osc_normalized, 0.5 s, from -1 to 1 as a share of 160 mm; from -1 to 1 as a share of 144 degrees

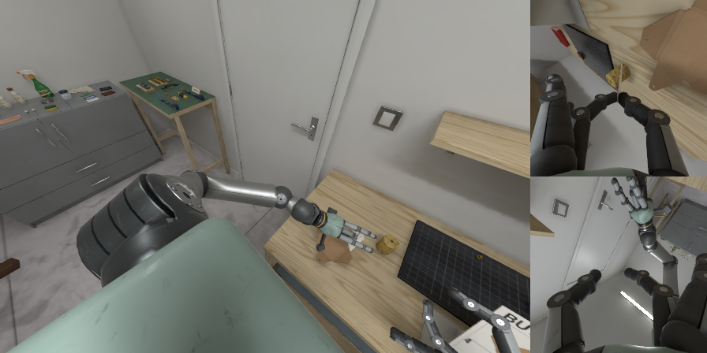R 390 -132 333, 39 92 -3, -78 31 -54, 34, tips 0 -35 145, 23 102 129, 0 16 147, -23 102 129. L 526 59 134, 53 -64 -55, 14 71 -69, 0, tips 0 7 144, 23 -85 143, 0 -7 146, -23 -77 145. Base. Head 48 47. Camera 106 58 754, 46 51 -73, 74 -67 0

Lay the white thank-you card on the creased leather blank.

[-0.019, 0.208, -0.273, 0.173, 0.247, -0.066, 0.88, 0.000, 0.077, -0.002, 0.000, 0.000, 0.000, 0.000, -0.015, -0.002, 0.000, 0.000, 0.000, -0.120, 0.144, -0.265, 0.001, 0.002, 0.001, 1.00, 0.000, 0.000, 0.000, 0.000, 0.000, 0.000, 0.000, 0.000, 0.000, 0.000, 0.000, 0.000, 0.000, 0.000, 0.000, 0.000, 0.000]
